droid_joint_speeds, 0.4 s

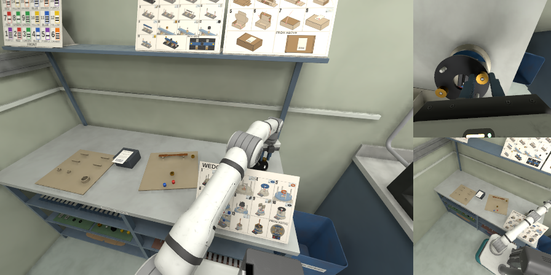R joints 113 62 47 0 71 140, -232 -671 143, 0 1 -100, -96 -29 0, 30. Torso joints 592. Base. Head -77 36. Camera -58 64 780, 18 -79 -59, -98 -22 0

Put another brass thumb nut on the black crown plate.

[0.00, -0.01, -0.01, 0.00, 0.02, 0.00, 0.64, 0.000, 0.000, 0.000, 0.000, 0.00, 0.00]
